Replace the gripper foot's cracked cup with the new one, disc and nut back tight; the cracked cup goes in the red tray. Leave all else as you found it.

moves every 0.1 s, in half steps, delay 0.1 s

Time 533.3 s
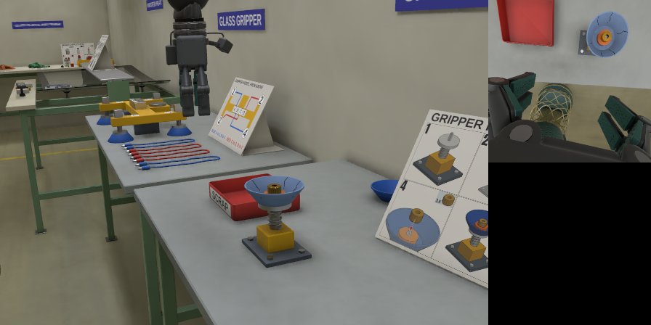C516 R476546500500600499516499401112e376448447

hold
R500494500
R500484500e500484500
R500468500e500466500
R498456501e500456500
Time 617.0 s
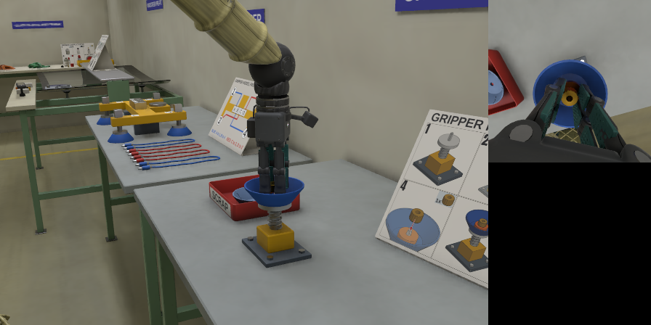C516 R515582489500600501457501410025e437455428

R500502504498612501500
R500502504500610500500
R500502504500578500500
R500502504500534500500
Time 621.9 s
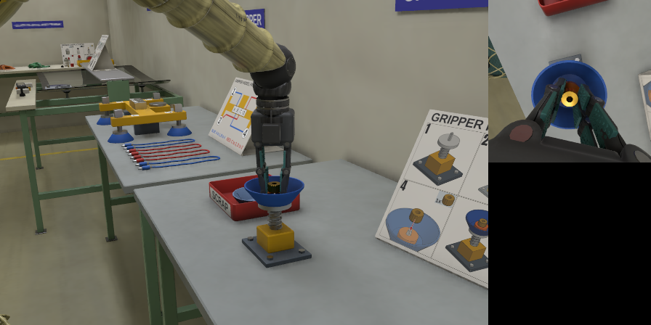C516 R515583489500600500594500467025e447472404

R498500501501612502500e478456547
R498500501499612503500
R498500501499612503500e477458557
R499500503501612502500
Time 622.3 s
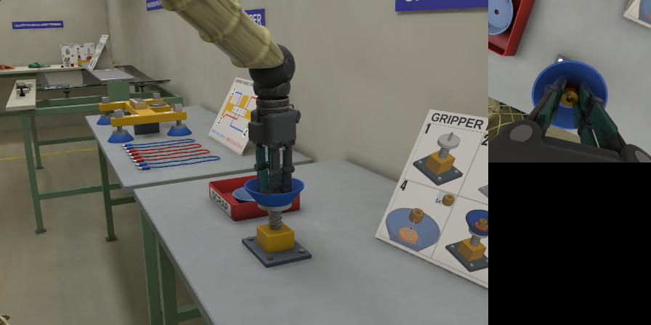C516 R515583489500600500538500408025e442463415

R499500503501612502500e474462563
R499500503500612500500
R498500504498610501500e473466570
R498500504501610502500
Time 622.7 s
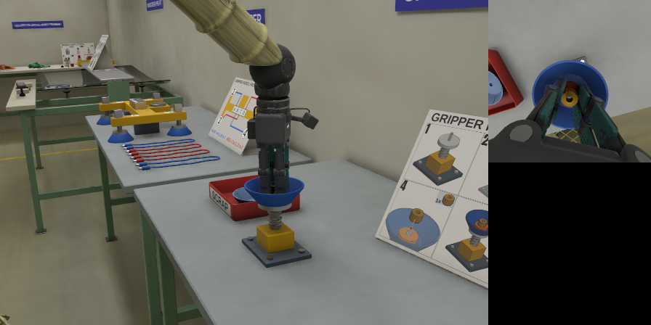C516 R515583489500600500457500410025e436455429

R498500504501612502500
R498500504500598500500
R499500505500556500500
R499500505500518500500
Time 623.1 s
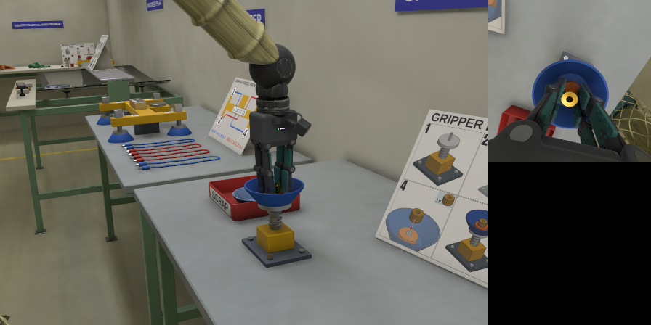C516 R515583488500600500407500463025e431450443

hold
hold
R499500505500452500515e517512458
R499500505500404500510
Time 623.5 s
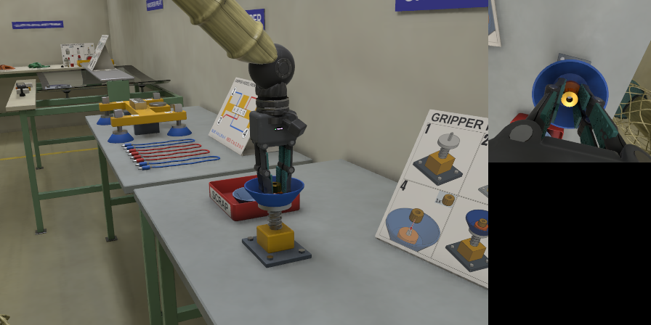C516 R515583488500600500407500463025e432451441

R500500500500386500500
R499500498500386500500e531532418
R498498501500388500500
R500500500500388500500e530540423
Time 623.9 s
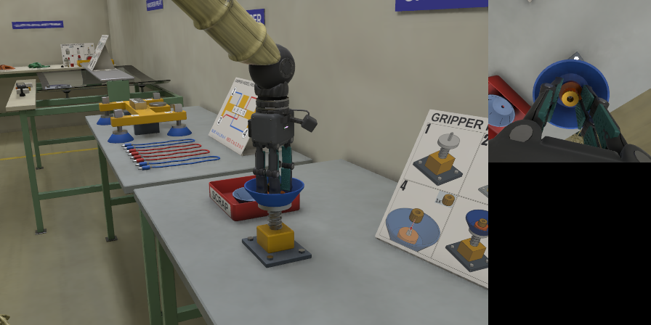C516 R515583489500600500465500406035e439457424

R500500500500388500500
R501500497500390500500e527544434
R500498500501390497500
R499500503502388499500e524546445
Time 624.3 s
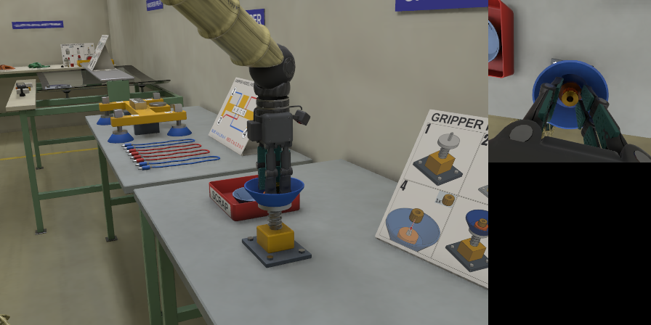C516 R515583489500600500546500411035e444466410

R499500503500388500500
R502502499499388498500e520548454
R500500500499388498500
R497500499500390500500e519546461
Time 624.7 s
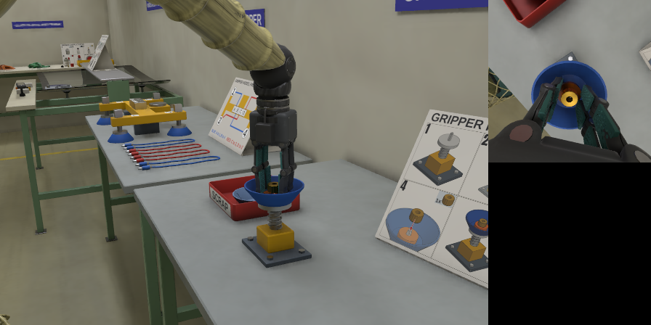C516 R515583489500600500597500475035e448476401

R498500501500390500500
R500502500499388498500e517544469
R500500500499390498500
R500500500500394500500e512538477
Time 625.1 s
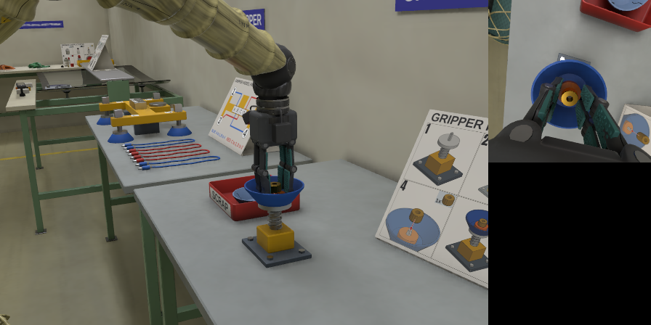C516 R515583489500600500583500555035e452485394

R498500501500394500500
R498500501500394500500e511536480
R500500500500394500500
R500500500499394498500e509532483
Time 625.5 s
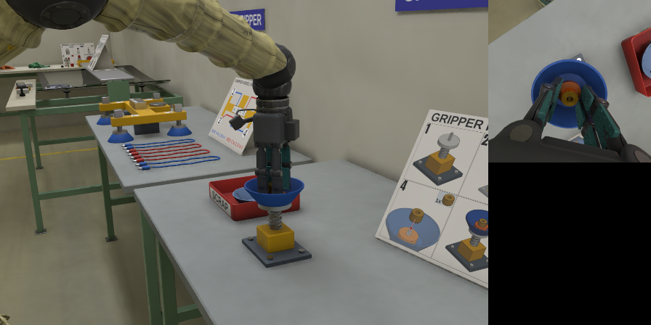C516 R515583489500600500519500598035e454492390

R498500501499392498500
R500500500500394500486e507532484
R500500500500450500500
R500500500500534500500
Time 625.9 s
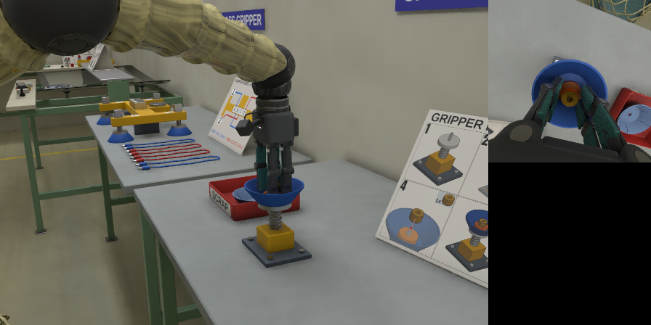C516 R515583489500600500447500585025e456498387

R500500500500590500500e494478510
R500500500500608500500
R500500500501608502496e492470514
R500500500501608502500
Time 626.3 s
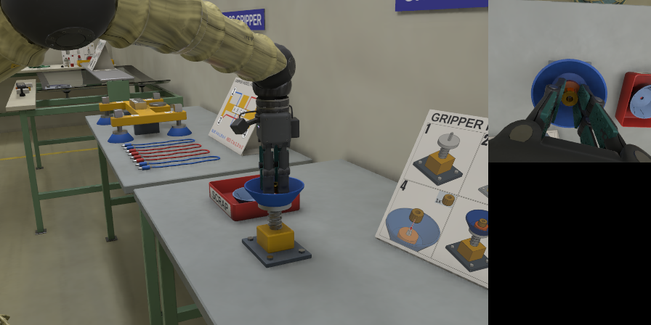C516 R515583489500600500507500600025e454492390

R500500500500608500500e489466518
R500500500498606501500
R500500500500606500500e488464523
R498500501500608500500
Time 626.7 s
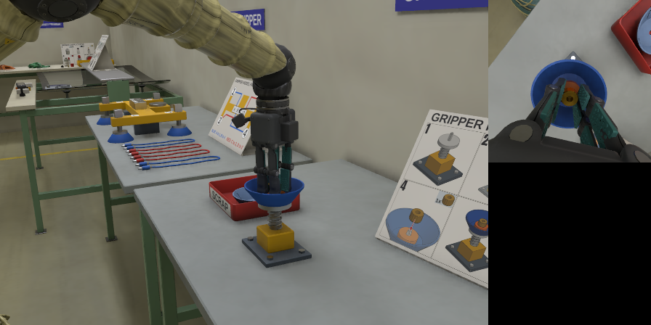C516 R515583489500600501569500572025e452486393

R500500500498608501500e488462528
R498500501499608503500
R498500501501610502500
R498500501500612500500e482458538
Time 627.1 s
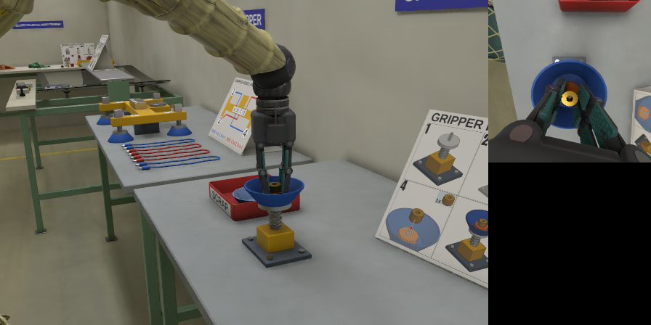C516 R515583489500600501599500489025e448475401

R499500503498612501500
R499500503499612503500
R499500503501612502500e479456551
R499500503500612500500
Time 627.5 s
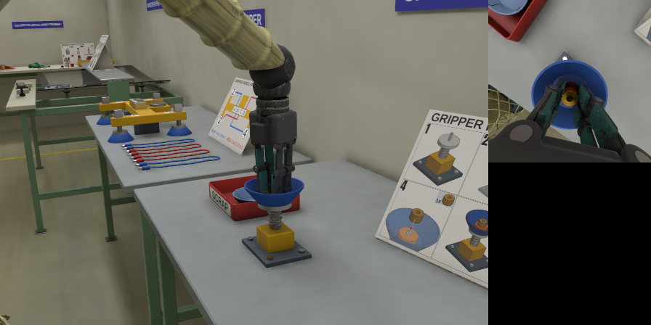C516 R515583489500600500558500419025e444466411

R499500503501612502500e477460557
R499500503501612502500
R499500503501612502500e475464565
R499502503500612500500
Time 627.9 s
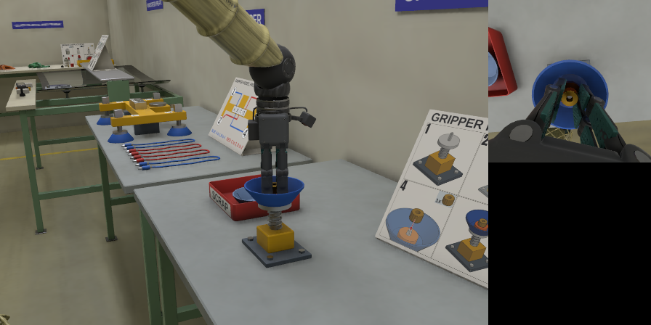C516 R515583489500600500479500402025e439457424

R499502503500612500500e473468573
R499502503500610500500
R499502503500600500500
R500502504500560500500e486488545
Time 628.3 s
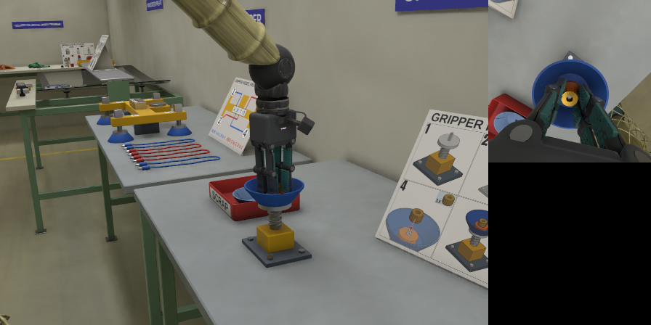C516 R515583489500600501414501450025e433451440

R500500504500520500500
hold
hold
R499500503500500500500
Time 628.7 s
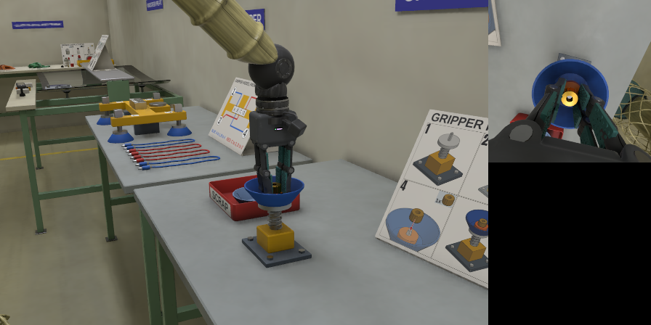C516 R515583489500600500406500466025e432450442

hold
hold
hold
R499500503500450500515
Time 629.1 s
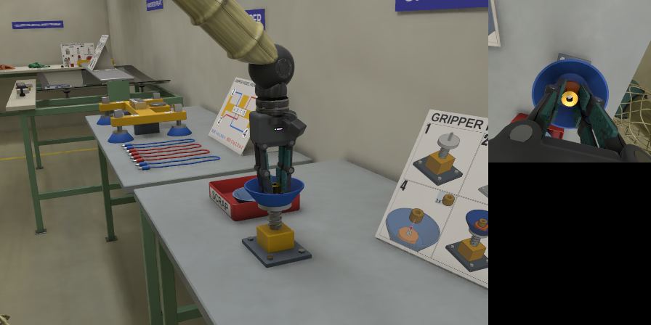C516 R515583489500600500406500467025e432450442

R499500503500404500510
R498502501500386500500e531530418
R499500498500386500500
R500498500500388500500e531538420
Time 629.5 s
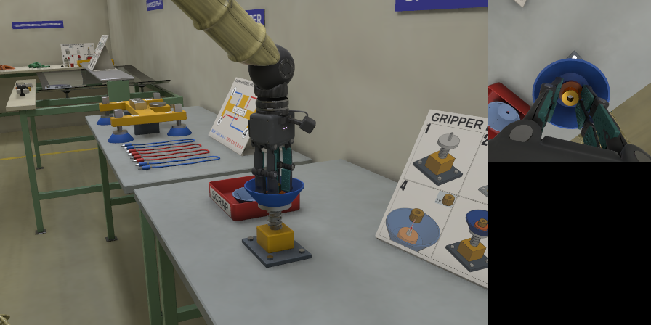C516 R515583489500600500456500410035e438456427

R501498502499390498500
R500500500499388498500e527542434
R499502498500388500500
R500500500500388500500
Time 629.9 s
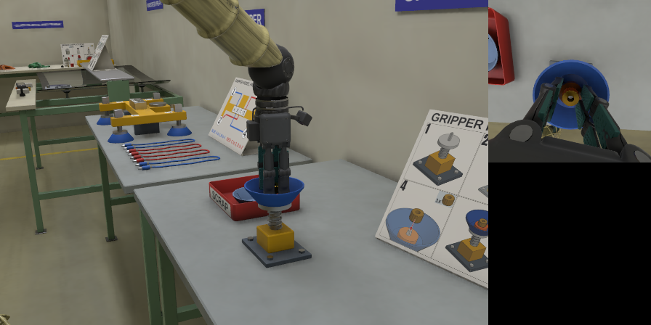C516 R515583489500600500537500407035e443465412

R500500500500388500500e523546448
R498500501500388500500
R500500500500390500500e522548453
R500500500499390498500
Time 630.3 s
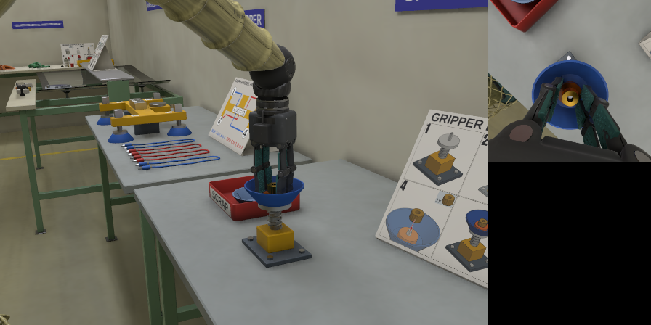C516 R515583489500600500594500465035e448474402

R500500500499388498500e518544462
R498500501500390500500
R500502500500394500500
R500502500500394500500e513540474
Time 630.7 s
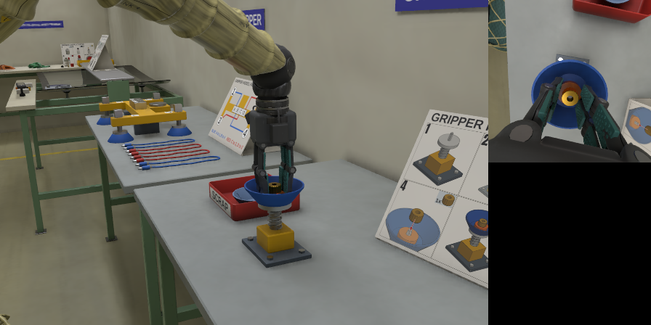C516 R515583489500600500590500544035e451483395

R499498503500394500500
R498500501500394500500e512538477
R498500501502392499500
R500502500500394500500e510536481
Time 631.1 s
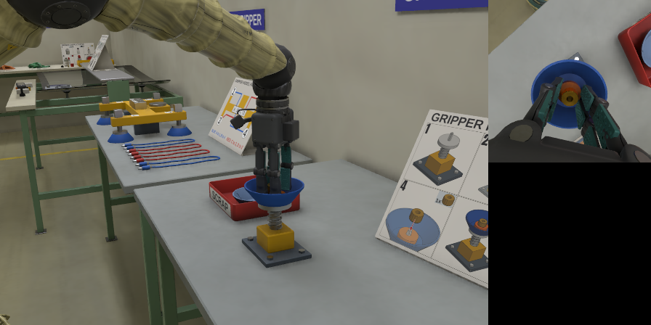C516 R515583489500600500540500592035e453489392

R500500500499394498500
R500500500499394498500e507530484
R498498501500394500500
R500500500500440500486
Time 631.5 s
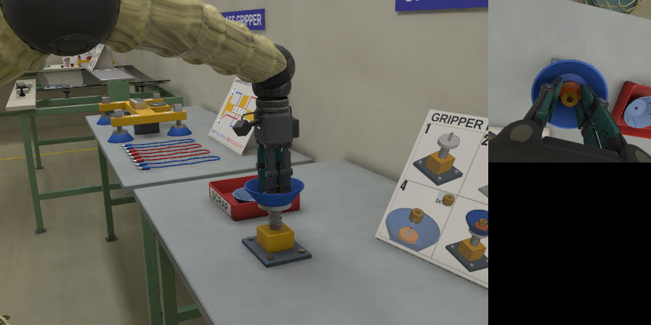C516 R515583489500600500453500588035e456498387

R500500500500526500500e498496501
R499500503500586500500
R500500500500606500500e494472513
R500500500501608502500
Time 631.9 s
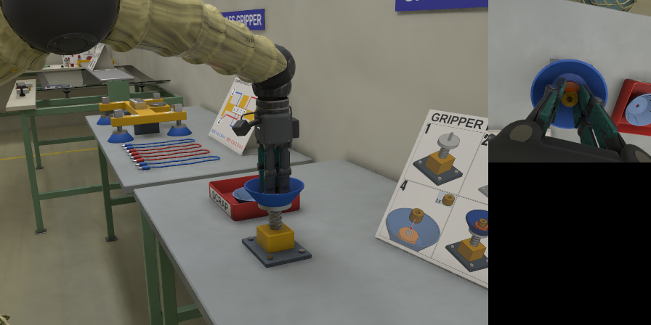C516 R515583489500600500495500600025e455494389

R500500500501608502500e490468515
R500500500500606500500
R500500500498606501500e489466520
R500500500498606501500
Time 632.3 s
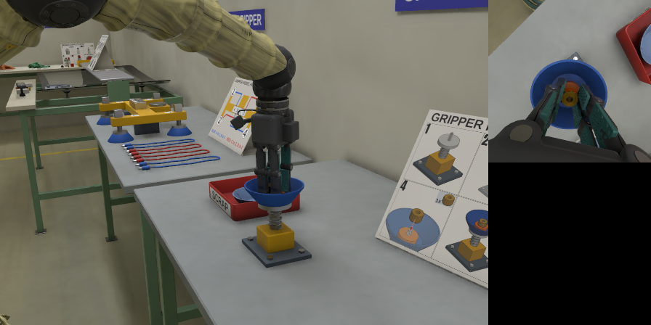C516 R515583489500600501568500573025e453487393

R500500500500608500500e488464523
R498500501500608500500
R498500501500608500500e486460529
R498500501499610503500
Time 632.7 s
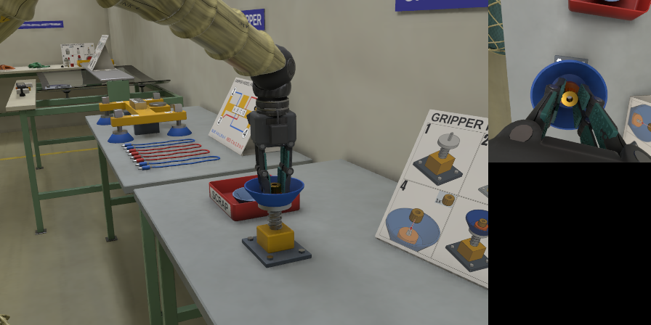C516 R515583489501600501600499502025e450479398

R498500501499612503500e484458537
R498500501498612501500
R498500501500612500500e479454544
R498500501500612500500
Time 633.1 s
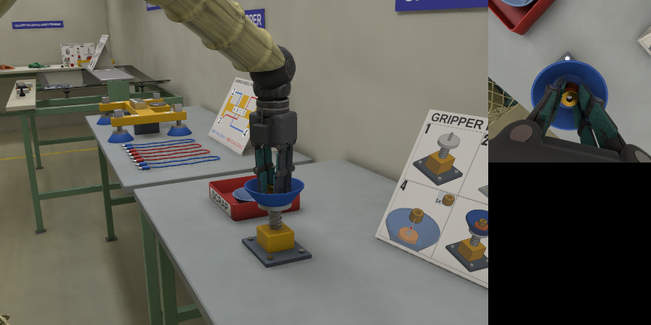C516 R515583489500600501568500427025e446470406

R498500501499612503500e478456554
R498500501499612503500
R497500502501612502500e475458561
R497500502500612500500
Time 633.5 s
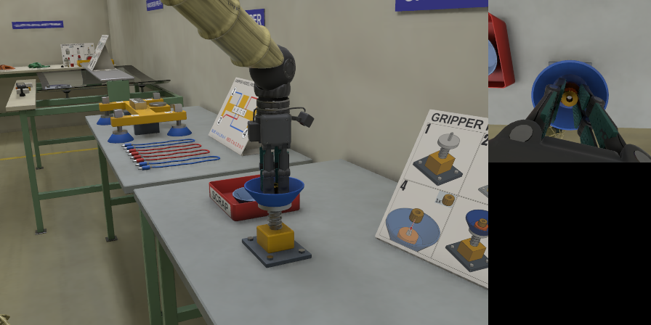C516 R515583489500600501491501400025e441460418

R498500504500612500500e474464568
R498502504499612503500
R498502504501612502500
R498502504500604500500e472474576
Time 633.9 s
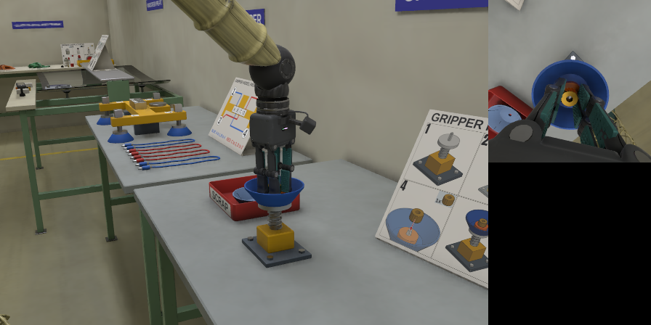C516 R515583489500600501420500440025e435453434

R498502504500564500500
R498502504500524500500
hold
hold
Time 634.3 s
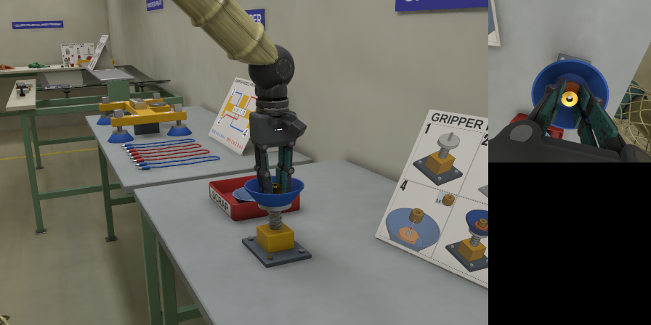C516 R515583489500600500406500466025e433451440

R499500503500500500500
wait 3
R500500500500500500500
hold
hold
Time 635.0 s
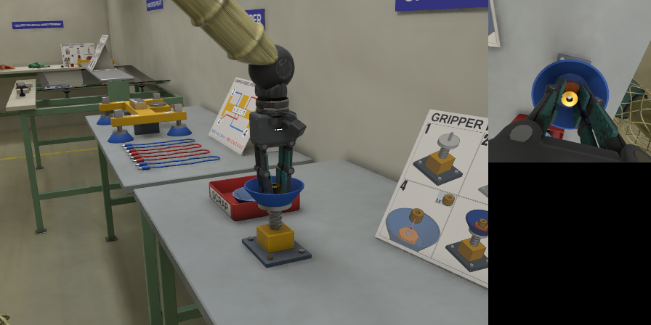C516 R515583489500600500405500467025e433451440

hold
R498500501500490500514
R499500503500450500510
R499502503500408500500e527524434
R500502500500390500500
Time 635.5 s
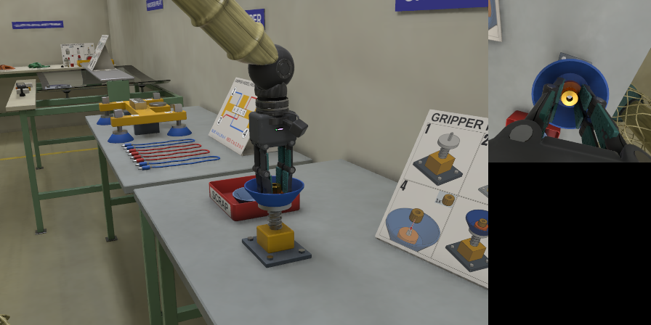C516 R515583489500600500412500453037e434452437

R501500497500388500500e530534423
R498500501500388500500
R498500501499388498500e527542430
R500500500499390498500
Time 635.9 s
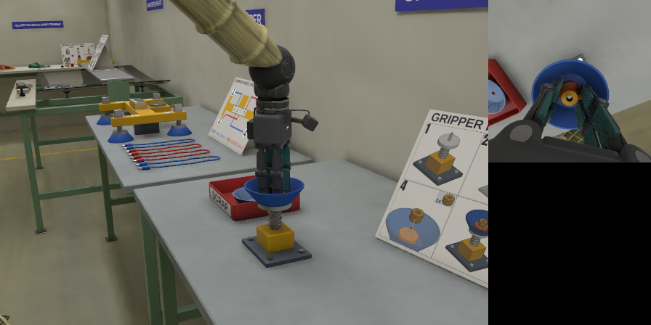C516 R515583489500600500486500401035e441461418

R502500499500390500500
R500500500500388500500e526546441
R498500501500388500500
R500500500500388500500e522546453
